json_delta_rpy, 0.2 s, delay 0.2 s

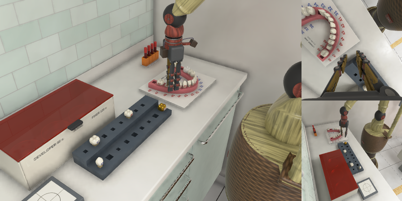R 492 -12 119, 0 -1 -100, -79 61 -1, 33. Camera 30 828 710, 45 -68 -58, -83 -56 0

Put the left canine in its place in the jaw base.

{"arm": {"position": {"x": 1.0, "y": 55.8, "z": 0.8}, "rotation": {"roll": 0.0, "pitch": -0.1, "yaw": 5.4}}}
